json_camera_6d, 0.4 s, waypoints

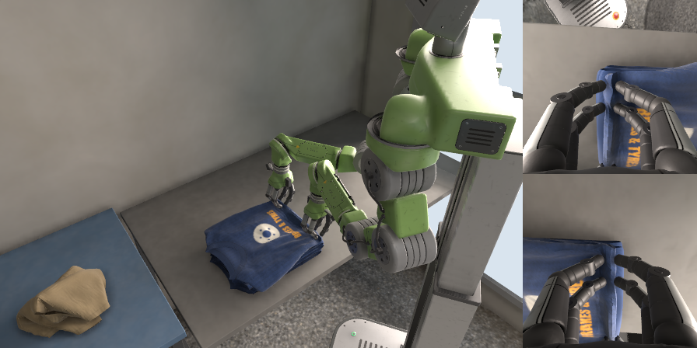R 73 108 1535, 0 82 57, 82 -33 47, 12, tips 19 -15 146, 18 14 146, -18 13 146, -18 -14 146. L 193 205 1398, 0 82 57, -81 33 -48, 12, tips 18 15 147, 18 -13 146, -18 -13 146, -18 14 146. Base. Camera 1106, -6 -79 -60
{"right": {"position": [0.073, 0.108, 1.535], "rotation": [-0.578, -0.466, 0.670, 0.816, -0.329, 0.475], "gripper": 0.012, "thumb": [0.019, -0.015, 0.146], "index": [0.018, 0.014, 0.146], "middle": [-0.018, 0.013, 0.146], "ring": [-0.018, -0.014, 0.146]}, "left": {"position": [0.193, 0.205, 1.398], "rotation": [0.581, 0.463, -0.669, -0.814, 0.331, -0.477], "gripper": 0.012, "thumb": [0.018, 0.015, 0.147], "index": [0.018, -0.013, 0.146], "middle": [-0.018, -0.013, 0.146], "ring": [-0.018, 0.014, 0.146]}, "base": [0.000, 0.000, 0.000]}

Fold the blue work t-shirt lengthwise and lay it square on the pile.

{"right": {"position": [0.081, 0.105, 1.539], "rotation": [-0.577, -0.466, 0.670, 0.817, -0.329, 0.474], "gripper": 0.030, "thumb": [0.019, -0.023, 0.147], "index": [0.018, 0.024, 0.147], "middle": [-0.018, 0.024, 0.147], "ring": [-0.018, -0.024, 0.147]}, "left": {"position": [0.200, 0.201, 1.401], "rotation": [0.580, 0.463, -0.670, -0.814, 0.332, -0.476], "gripper": 0.029, "thumb": [0.018, 0.024, 0.147], "index": [0.018, -0.023, 0.147], "middle": [-0.018, -0.024, 0.147], "ring": [-0.018, 0.024, 0.147]}, "base": [0.000, 0.000, 0.000]}
